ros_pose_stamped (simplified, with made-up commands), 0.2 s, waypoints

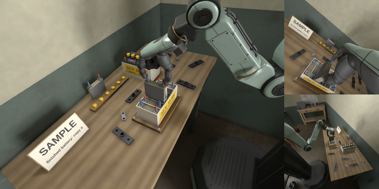R 493 189 189, 0 0 -100, 100 -1 0, 45, tips 20 13 149, 20 100 150, 8 54 76, -14 52 67. Base. Camera 279 571 539, 42 -58 -70, -85 -52 -9
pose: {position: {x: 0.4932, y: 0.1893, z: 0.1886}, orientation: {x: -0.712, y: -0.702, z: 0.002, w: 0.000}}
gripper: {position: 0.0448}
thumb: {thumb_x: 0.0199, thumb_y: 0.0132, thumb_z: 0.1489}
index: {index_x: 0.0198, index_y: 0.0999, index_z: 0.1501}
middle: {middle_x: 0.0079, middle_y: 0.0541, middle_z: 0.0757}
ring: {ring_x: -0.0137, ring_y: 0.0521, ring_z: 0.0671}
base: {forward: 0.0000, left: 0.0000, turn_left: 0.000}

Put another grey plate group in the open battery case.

pose: {position: {x: 0.4937, y: 0.1875, z: 0.1875}, orientation: {x: -0.711, y: -0.704, z: 0.002, w: -0.003}}
gripper: {position: 0.0295}
thumb: {thumb_x: 0.0210, thumb_y: 0.0366, thumb_z: 0.1459}
index: {index_x: 0.0220, index_y: 0.0754, index_z: 0.1471}
middle: {middle_x: 0.0079, middle_y: 0.0533, middle_z: 0.0763}
ring: {ring_x: -0.0136, ring_y: 0.0521, ring_z: 0.0670}
